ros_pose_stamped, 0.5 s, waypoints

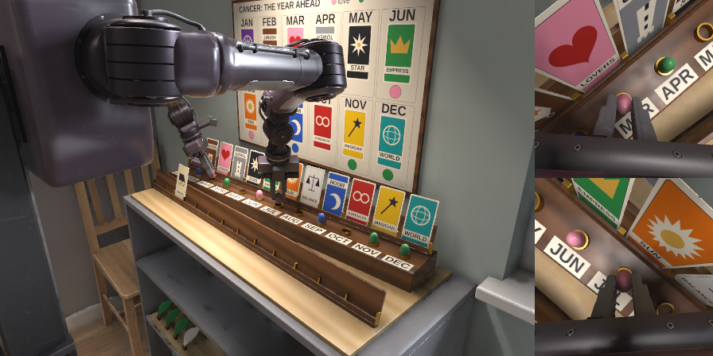R 554 4 982, 16 16 -97, 71 -71 0, 17. L 551 321 983, 28 -27 -92, -70 -71 0, 17. Base. Camera -187 -711 1428, 65 67 -36, 71 -71 -2
right_pose: {position: {x: 0.5536, y: 0.0042, z: 0.9823}, orientation: {x: -0.918, y: -0.379, z: -0.105, w: 0.045}}
right_gripper: {position: 0.0172}
left_pose: {position: {x: 0.5509, y: 0.3212, z: 0.9834}, orientation: {x: 0.906, y: -0.372, z: 0.186, w: 0.075}}
left_gripper: {position: 0.0169}
base: {forward: 0.0000, left: 0.0000, turn_left: 0.000}

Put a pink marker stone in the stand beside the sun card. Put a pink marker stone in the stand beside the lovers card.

right_pose: {position: {x: 0.5513, y: 0.0036, z: 0.9733}, orientation: {x: -0.918, y: -0.380, z: -0.102, w: 0.043}}
right_gripper: {position: 0.0000}
left_pose: {position: {x: 0.5496, y: 0.3232, z: 0.9747}, orientation: {x: 0.909, y: -0.367, z: 0.181, w: 0.076}}
left_gripper: {position: 0.0000}
base: {forward: -0.0001, left: -0.0007, turn_left: 0.000}
